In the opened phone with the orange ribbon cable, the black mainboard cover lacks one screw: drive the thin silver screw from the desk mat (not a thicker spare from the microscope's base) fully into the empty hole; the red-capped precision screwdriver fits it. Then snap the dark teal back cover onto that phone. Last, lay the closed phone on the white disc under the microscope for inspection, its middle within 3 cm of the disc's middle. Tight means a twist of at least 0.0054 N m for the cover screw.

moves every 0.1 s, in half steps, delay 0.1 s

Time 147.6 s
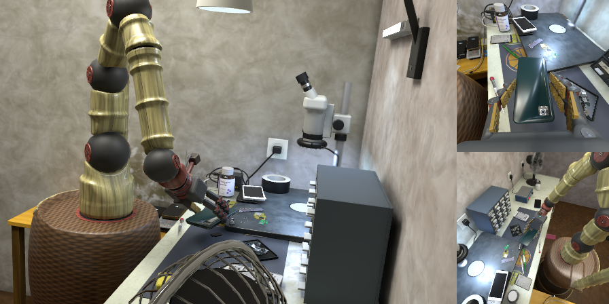C512 R498609549544563564587489452079e434477547

R572496586501512497500
R571496584501514497500
R573496584502514499500
R573496584499514498500
R573496584499512498500
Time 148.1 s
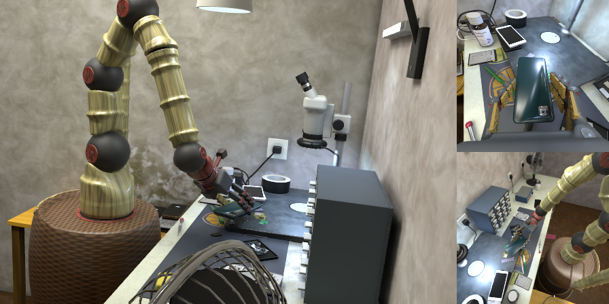C512 R517610570550563559581489443079e437477557

R573494584501512497500
R573494584502512499500
R573496584502514499500
R571496584501514497500
R573496584501512497500
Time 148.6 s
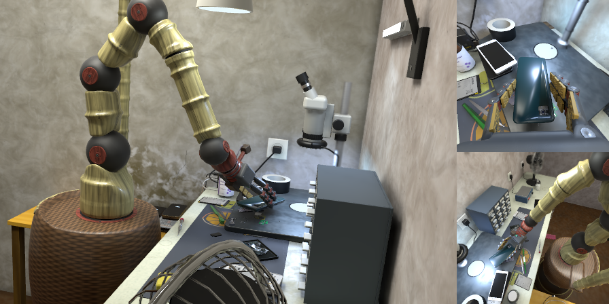C512 R536610591557563553574488434079e442478565

R577498576501510497500
R584502566499508498500
R592508553
R599512542
R603514534502500499500
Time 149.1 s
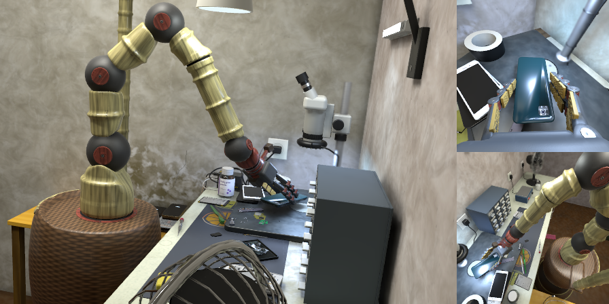C512 R558612606560563550571488430079e456484571

R596514530
R564518522
R528520510
R504512501
hold
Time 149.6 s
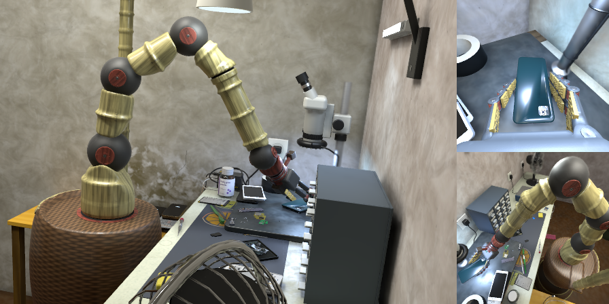C512 R572618611560563550571488430079e468490574

hold
R498496501
hold
hold
R497496499
R497500499
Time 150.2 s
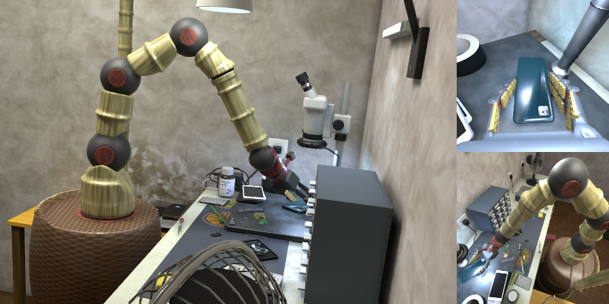C512 R572618611560563550571488430079e468491574

R497504499
R497506499
R497496499
hold
hold
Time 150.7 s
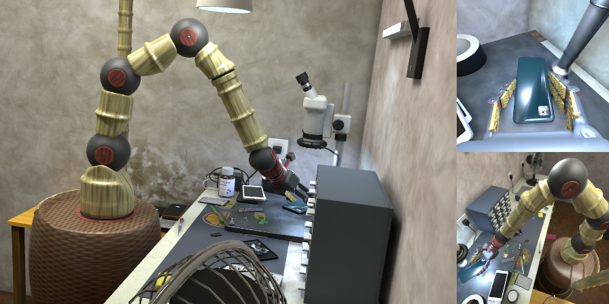C512 R572618611560562550571488430079e469491574

hold
hold
hold
R497496499500500500513
hold
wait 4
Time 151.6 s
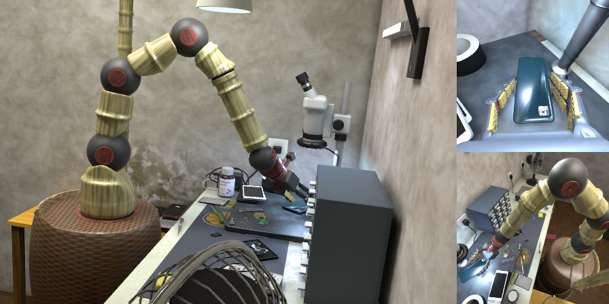C512 R572618611560563550571489430092e469491574

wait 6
R497496497
hold
R497494497
hold
hold
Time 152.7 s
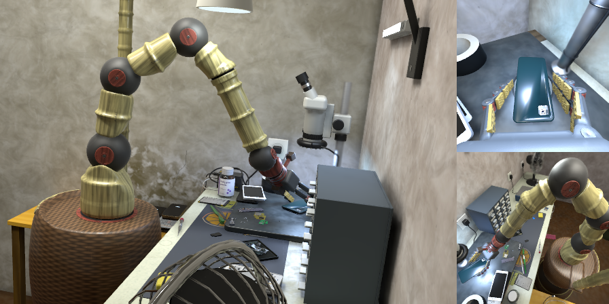C512 R572618611560563550571489430093e468490573

hold
R472476479
R446456461
R423448449499500498500
R415460451
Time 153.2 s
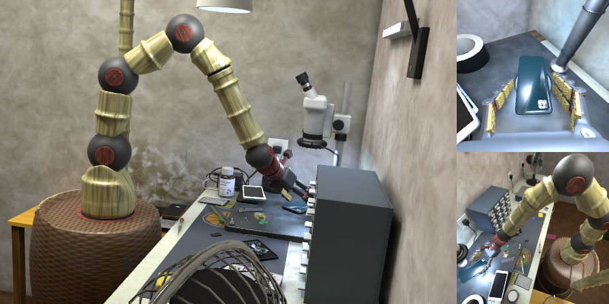C512 R565613606560562550570488430093e459485571

R413470452
R413472452
R413470452
R418470455
R445480471
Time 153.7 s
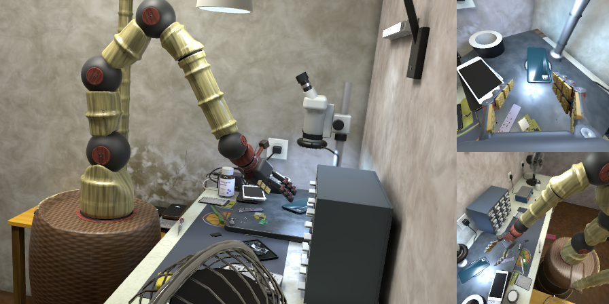C512 R544606594561562550570487430093e440478567

hold
R497500499
hold
hold
R495494497
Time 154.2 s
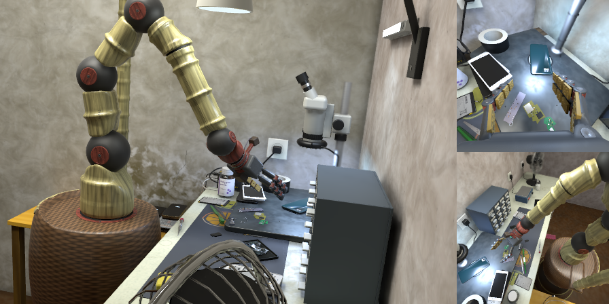C512 R540604592560563550571488430093e437477567

hold
hold
hold
hold
hold
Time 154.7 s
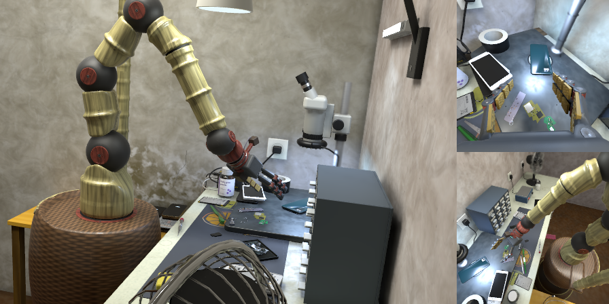C512 R540604592560563550571488430093e437477567

hold
hold
hold
hold
hold
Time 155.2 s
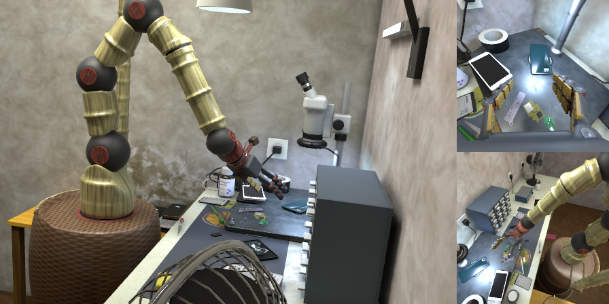C512 R540604592560563550571488430093e437477567

done
